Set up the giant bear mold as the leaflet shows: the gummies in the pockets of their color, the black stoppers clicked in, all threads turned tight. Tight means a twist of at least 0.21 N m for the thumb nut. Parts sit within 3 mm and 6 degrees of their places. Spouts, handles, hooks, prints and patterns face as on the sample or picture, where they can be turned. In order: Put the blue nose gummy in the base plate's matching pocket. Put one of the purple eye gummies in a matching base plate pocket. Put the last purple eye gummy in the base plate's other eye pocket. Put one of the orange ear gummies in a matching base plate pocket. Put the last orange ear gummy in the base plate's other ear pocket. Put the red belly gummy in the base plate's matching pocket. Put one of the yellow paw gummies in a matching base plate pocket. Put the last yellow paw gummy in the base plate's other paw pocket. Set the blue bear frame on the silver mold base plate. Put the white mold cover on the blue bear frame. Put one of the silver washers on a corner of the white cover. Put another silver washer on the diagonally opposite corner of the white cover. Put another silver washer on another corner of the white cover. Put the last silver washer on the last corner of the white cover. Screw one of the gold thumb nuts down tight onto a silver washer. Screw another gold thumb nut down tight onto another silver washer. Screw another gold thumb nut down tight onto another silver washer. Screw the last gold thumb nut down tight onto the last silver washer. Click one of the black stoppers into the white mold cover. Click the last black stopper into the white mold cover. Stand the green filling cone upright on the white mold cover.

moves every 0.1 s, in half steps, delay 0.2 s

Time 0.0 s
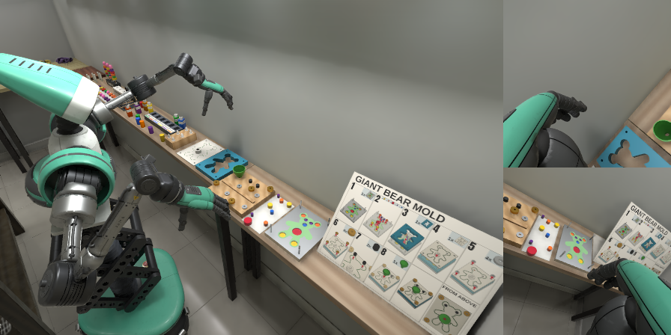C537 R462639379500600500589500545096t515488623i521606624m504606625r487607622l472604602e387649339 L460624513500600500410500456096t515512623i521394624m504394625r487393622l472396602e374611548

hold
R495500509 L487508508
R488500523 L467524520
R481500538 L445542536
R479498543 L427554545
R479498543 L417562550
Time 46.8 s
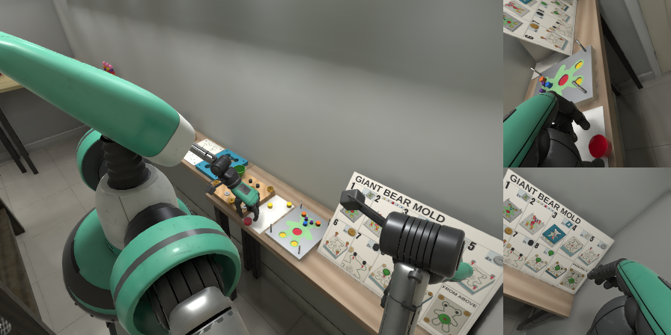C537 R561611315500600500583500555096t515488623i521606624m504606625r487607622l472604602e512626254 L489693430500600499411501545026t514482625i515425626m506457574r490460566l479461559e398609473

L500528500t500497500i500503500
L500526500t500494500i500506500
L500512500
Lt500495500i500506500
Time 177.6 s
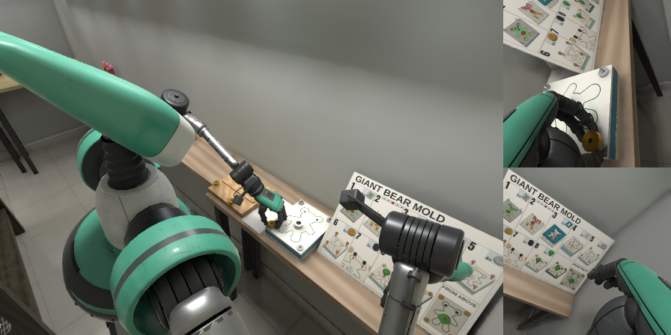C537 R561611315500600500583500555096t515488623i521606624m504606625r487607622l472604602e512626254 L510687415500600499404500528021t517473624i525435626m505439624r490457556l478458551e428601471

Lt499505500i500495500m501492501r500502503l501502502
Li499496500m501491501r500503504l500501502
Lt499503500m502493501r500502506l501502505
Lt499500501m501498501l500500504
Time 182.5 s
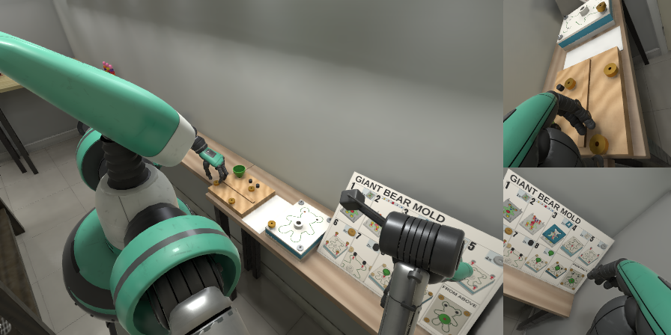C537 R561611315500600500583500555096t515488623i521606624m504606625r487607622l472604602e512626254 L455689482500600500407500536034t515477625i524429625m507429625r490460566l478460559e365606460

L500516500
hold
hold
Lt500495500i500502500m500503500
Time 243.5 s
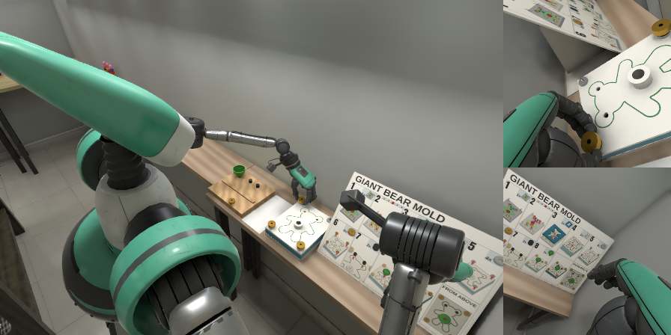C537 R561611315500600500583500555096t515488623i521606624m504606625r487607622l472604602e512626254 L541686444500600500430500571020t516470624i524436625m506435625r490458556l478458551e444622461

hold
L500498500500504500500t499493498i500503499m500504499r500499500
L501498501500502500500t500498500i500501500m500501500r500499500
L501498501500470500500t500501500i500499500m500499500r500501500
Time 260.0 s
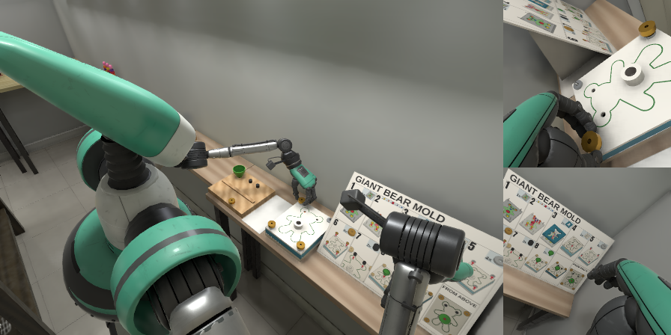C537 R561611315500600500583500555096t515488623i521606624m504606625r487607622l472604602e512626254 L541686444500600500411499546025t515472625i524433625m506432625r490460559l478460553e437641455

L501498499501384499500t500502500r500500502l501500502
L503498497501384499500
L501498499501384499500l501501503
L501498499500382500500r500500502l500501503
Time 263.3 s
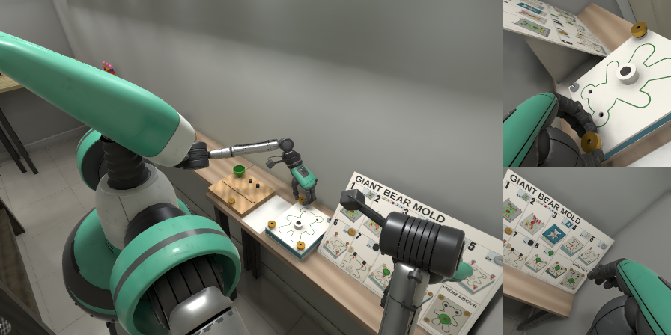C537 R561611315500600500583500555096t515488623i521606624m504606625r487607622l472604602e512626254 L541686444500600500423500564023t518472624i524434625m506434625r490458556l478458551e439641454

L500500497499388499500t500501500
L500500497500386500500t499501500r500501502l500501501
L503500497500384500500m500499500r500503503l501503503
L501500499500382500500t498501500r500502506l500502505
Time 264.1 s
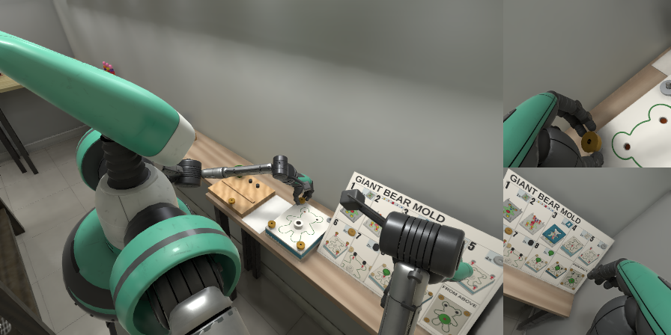C537 R561611315500600500583500555096t515488623i521606624m504606625r487607622l472604602e512626254 L541686444501600498436500423027t516474624i524432625m506431625r490460562l478461556e443653440

L500500497501408504500r500500502l501500502e574474442
L497500497501446504500r500500502
L497500500500478503500r500500502l500500501
Ll500500501
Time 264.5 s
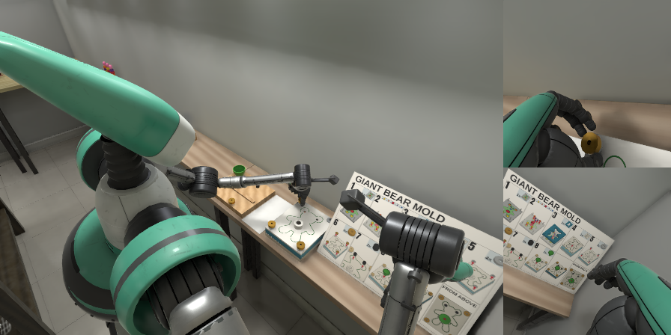C537 R561611315500600500583500555096t515488623i521606624m504606625r487607622l472604602e512626254 L541686444502600499501499400028t515475624i524431625m506431625r490460564l479461558e457649429

hold
Li500499500
Lt500495500i500505500m500505500
Lt500490500i500510500m500510500
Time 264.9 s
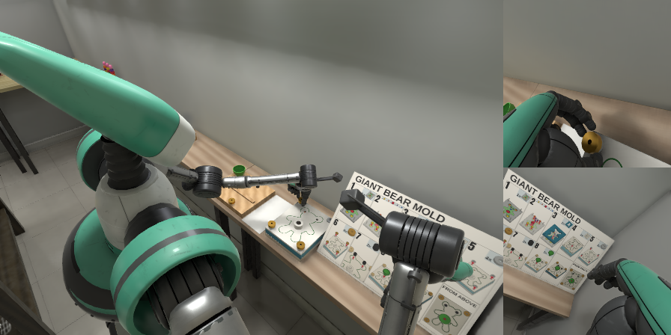C537 R561611315500600500583500555096t515488623i521606624m504606625r487607622l472604602e512626254 L541686444501600499506499400029t515475624i524431625m506431625r490460566l479461559e457649428

Lt500495499i499501500m500501500
Lt501485495i499504498m500505497r500499498l500499498
Lt503473489i498510496m499511494r500500497l501500497
Lt503469487i498514495m499514493l501500497
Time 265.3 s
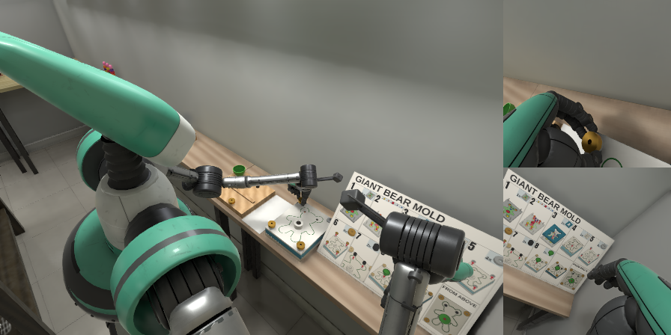C537 R561611315500600500583500555096t515488623i521606624m504606625r487607622l472604602e512626254 L541686443501600499506499400021t515471624i524435625m506434625r490460565l479461559e457649428

L499502501500508500500i498515496m499515494r500500497l501499497
L499506501500522500500r500500497l501500498
L499508501500530500500m500515494l500500498
L499508501500530500500i498514495r500500497l500500498
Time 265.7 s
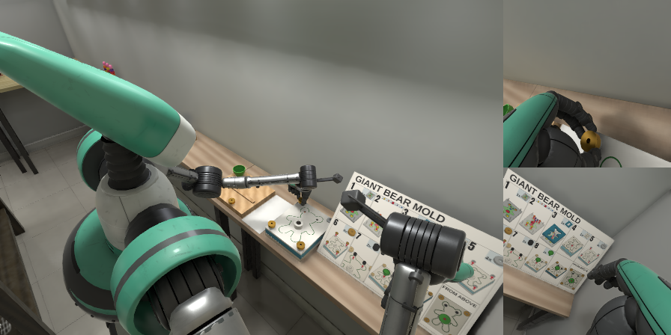C537 R561611315500600500583500555096t515488623i521606624m504606625r487607622l472604602e512626254 L541686443501600499496499400018t517469623i524436625m505436624r491460561l479460555e456650429

L499506501500530500500
L499506501499530501500t499471488m501513495r500499497l500499498
L500506500499530501500
L500506500500530500500
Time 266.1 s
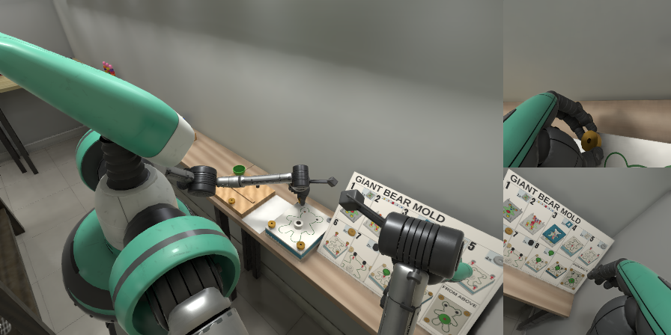C537 R561611315500600500583500555096t515488623i521606624m504606625r487607622l472604602e512626254 L541686443501600499477499403017t519469624i524436625m506437624r491459558l479460553e451652433

L500506500500522500500t497470487r499499499l500499499
hold
hold
L501506501500516500500t496470487r500499499l500499499
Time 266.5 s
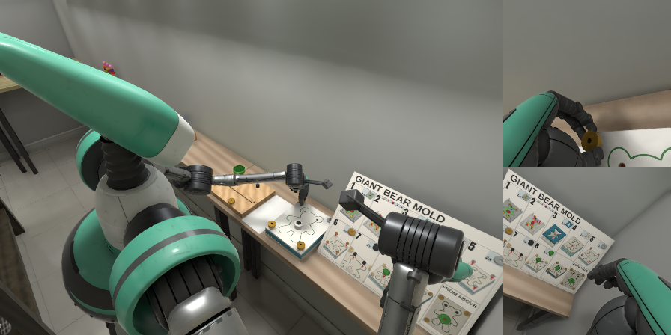C537 R560611315500600500583500555096t515488623i521606624m504606625r487607622l472604602e512626254 L541686443501600499466500406017t519469624i524436625m506437624r490459557l478459552e448652436

L501506501500530500500
L500506500500536500500
L501506501499536501500
L501506501499536501500t495470487r500499500e476496524
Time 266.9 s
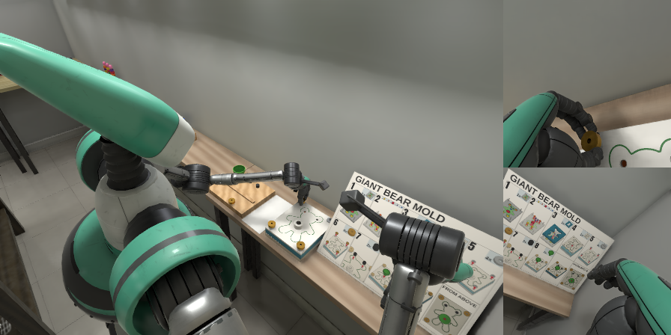C537 R560611315500600500583500555096t515488623i521606624m504606625r487607622l472604602e512626254 L541686443502600500452500412017t519469624i524436625m506437624r490458556l478458551e445653438

L500506500500534500500
L500506500500522500500
hold
hold
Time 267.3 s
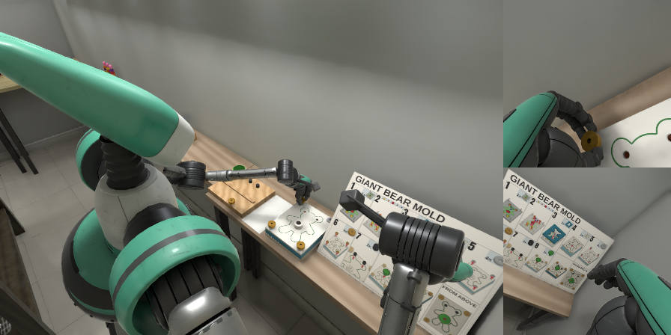C537 R561611315500600500583500555096t515488623i521606624m504606625r487607622l472604602e512626254 L541686443501600499436500423018t519469624i524436625m506437624r490457556l478458551e441652442

L501506501501510501500t493470487
L501506501501516501500
L500506500500520500500
L501506501500520500500
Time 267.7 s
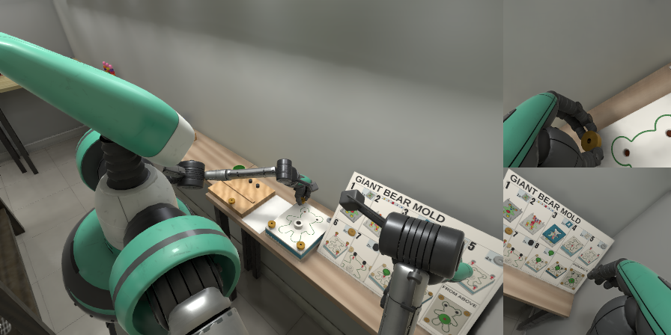C537 R561611315500600500583500555096t515488623i521606624m504606625r487607622l472604602e512626254 L541686443501600500432500427018t519469624i524436625m506437624r490457556l478458551e440652443

L501506501500514500500
hold
Lt492469487i498514495m500511495
Lt500471488
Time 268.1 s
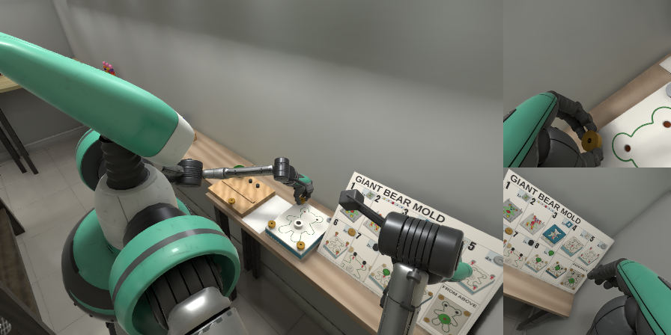C537 R560611315500600500583500555096t515488623i521606624m504606625r487607622l472604602e512626254 L541686444501600500426501432016t511469623i524436625m506438624r490457556l478458551e438652444

hold
Lt501485495i499507498m500505498
Lt501500500i500500501m500500501
Lt500501500i500499500m500499500
L502504496499502501500t500501500i500498500m500498500
Lt500501500i500498500m500498500
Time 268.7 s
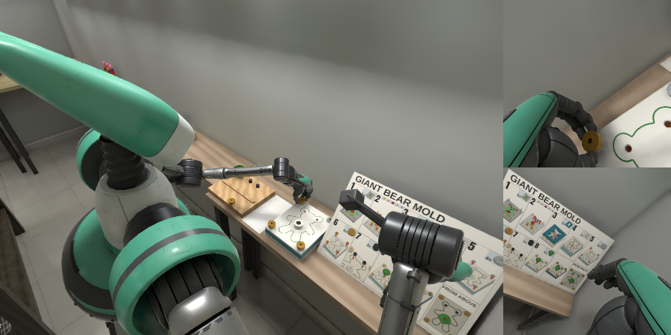C537 R561611315500600500583500555096t515488623i521606624m504606625r487607622l472604602e512626254 L541687444501600500426501433019t510471623i524435625m506438624r490457556l478458551e438652444

Lt500502500i500497500m500497500
Lt503506500i500495500m500494500r500501502l500502503
Lt504505501i500497500m500493501r500502506l500501503
L500500500m500495501r500501505l501502506
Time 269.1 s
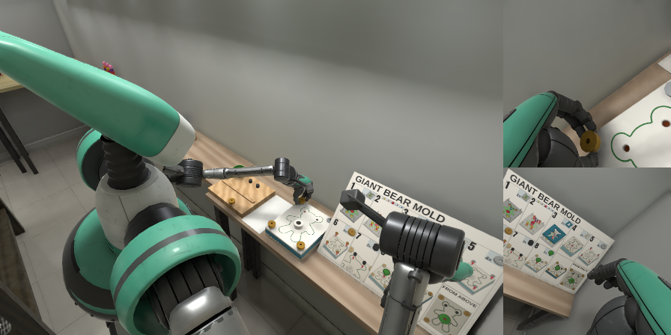C537 R561611315500600500583500555096t515488623i521606624m504606625r487607622l472604602e512626254 L541687444501600499426500433026t510473623i524432625m506434624r490457557l478458551e439652444

Lt503501501m500499501r500501503l500500504
L500488500r500500502l500500503
L500466500r500500502l500500502
L500460500r500500502
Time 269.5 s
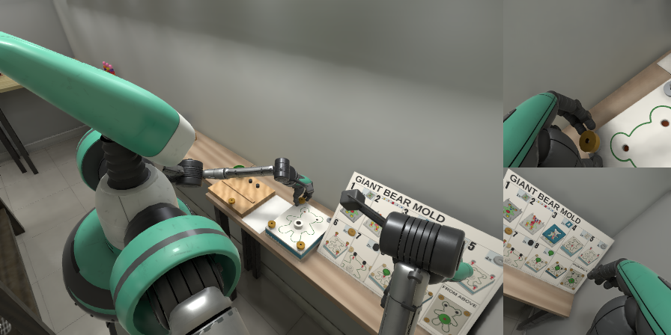C537 R561611315500600500583500555096t515488623i521606624m504606625r487607622l472604602e512626254 L541687443501600499426500433032t514477625i524430625m506429625r490459562l478460557e439652444

L499476501r500500502
Lr500500502l500500501
hold
Lr500501501
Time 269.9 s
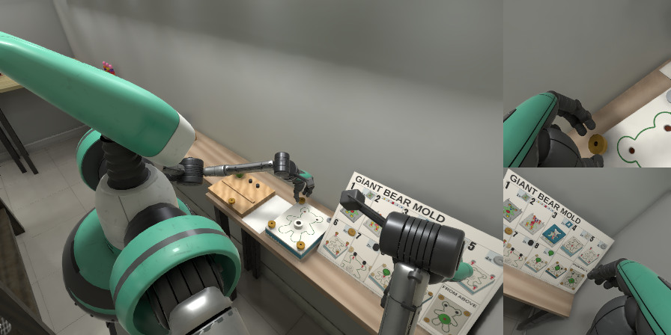C537 R561611315500600500583500555096t515488623i521606624m504606625r487607622l472604602e512626254 L541682444501600499426500433032t515477625i524430625m506430625r490459565l478460558e439651445

Lr500501501l501501501
hold
L490494501500504500500t500501500i500499500m500499500
L467486502500512500500
L436484509500520500500
L406492514500526500500e399496549
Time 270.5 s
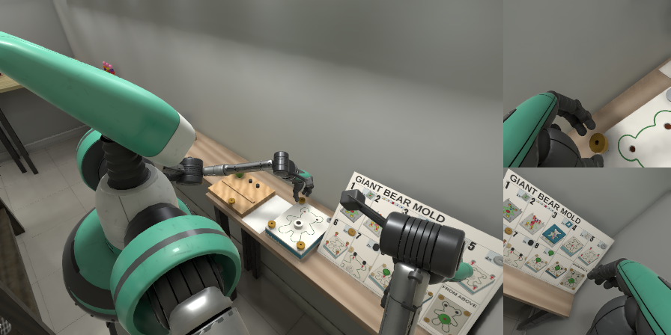C537 R561611315500600500583500555096t515488623i521606624m504606625r487607622l472604602e512626254 L538680444501600499423500436033t515477625i524429625m506429625r490460566l479461560e437651446

L386498516500528500500
L379500517499530501500
L377500516499530501500
L380500516499530501500
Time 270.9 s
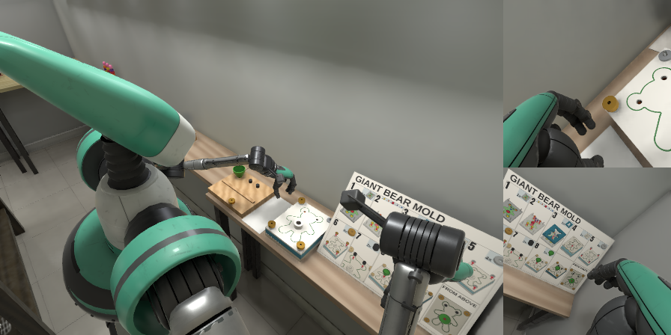C537 R561611315500600500583500555096t515488623i521606624m504606625r487607622l472604602e512626254 L517679447501600500413501451034t515478625i524429625m506429625r490460566l479461560e414649456

L379502514499530501500
L379500517499532501500
L380506516500532500500
L384514515500532500500
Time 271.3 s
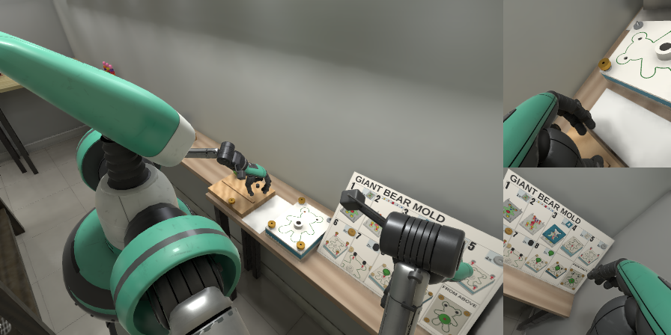C537 R561611315500600500583500555096t515488623i521606624m504606625r487607622l472604602e512626254 L493680450501600499404501471034t515478625i524429625m506429625r490460566l479461560e386633463

L405528510499530501500
L437544508499526501500
L467544505499518501500
L487526504
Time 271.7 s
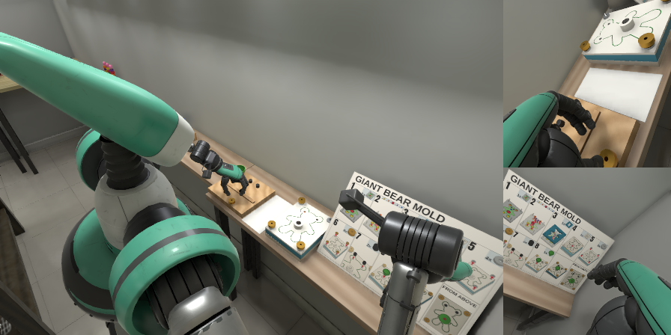C537 R560611315500600500583500555096t515488623i521606624m504606625r487607622l472604602e512626254 L474685452501600499400501491034t515478625i524429625m506429625r490460566l479461560e374601465

hold
hold
hold
L499508499
